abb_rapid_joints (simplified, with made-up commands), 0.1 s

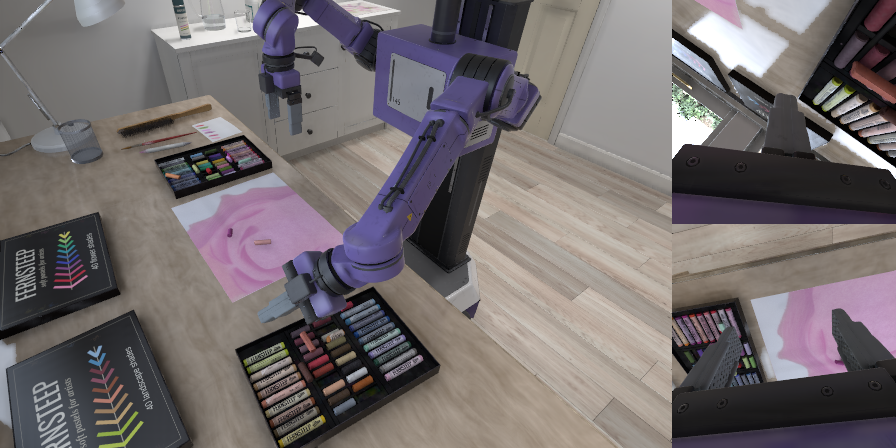R joints 131 22 65 90 96 102 -154, 485 -59 175, 0 0 -100, 0 100 0, 94. L joints 121 16 -10 58 73 -51 -38, 745 346 72, 63 -41 -65, 9 88 -47, 0. Torso joints 567. Camera 882 728 581, -44 -63 -64, -82 57 0
T_ROB_R: MoveAbsJ [131.5,22.1,65.1,90.4,96.3,101.9,-153.8], v10, fine, tool0;
T_ROB_R: g_MoveTo 94.0;
T_ROB_L: MoveAbsJ [121.4,16.1,-9.9,58.5,73.0,-51.1,-38.5], v10, fine, tool0;
T_ROB_L: g_MoveTo 0.0;
Set_torso [566.8];

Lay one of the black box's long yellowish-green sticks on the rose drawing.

T_ROB_L: MoveAbsJ [117.2,17.9,-9.5,52.7,72.8,-53.0,-36.3], v300, fine, tool0;
